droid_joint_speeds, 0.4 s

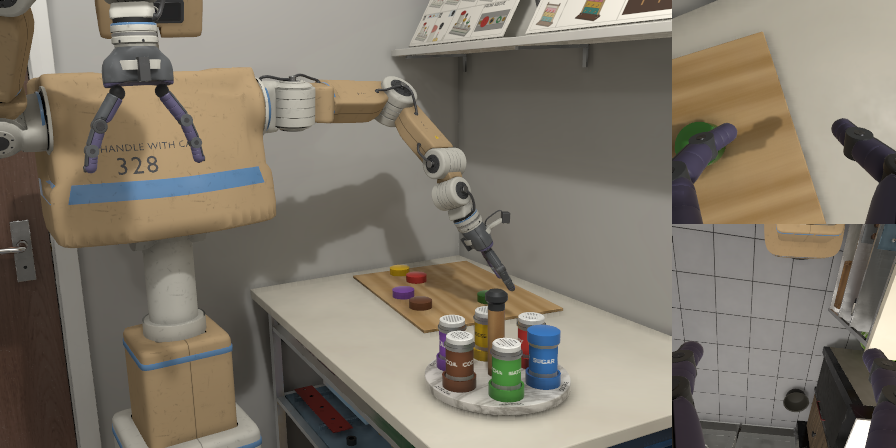R joints 141 -3 -120 69 -85 58 60, 393 -113 469, 0 0 -100, 0 100 0, 126, tips 0 -74 146, 0 74 147. L joints 83 106 -126 99 -28 -28 -132, 180 719 95, 22 45 -86, 89 -45 0, 77, tips 0 47 146, 0 -47 146. Torso joints 618. Base. Camera 1365 -340 568, -86 46 -21, 48 88 -4

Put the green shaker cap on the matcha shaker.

[0.00, -0.01, -0.01, -0.01, 0.00, 0.00, -0.01, 0.00, 0.000, 0.000, 0.000, 0.000, 0.000, 0.000, -0.02, 0.18, -0.56, -0.18, 0.66, 0.02, -0.01, 0.38, 0.000, 0.000, 0.000, 0.000, 0.000, 0.000, 0.000, 0.000, 0.000, 0.000]
